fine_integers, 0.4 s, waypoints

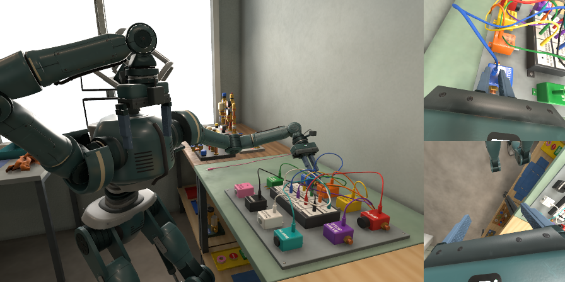R 300 -189 367, 0 0 -100, 0 100 0, 110. L 509 536 75, 56 -47 -68, -65 -76 -2, 19. Base. Camera 750 -601 519, -54 80 -27, 83 55 -3
29960,-18933,36740,4,31415,32,11000,50940,53642,7489,24851,-9366,10997,1880,0,0,0

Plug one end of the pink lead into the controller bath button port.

29964,-18938,36707,5,31416,35,11000,50156,54199,8390,24840,-9357,10993,2520,13,-6,-4
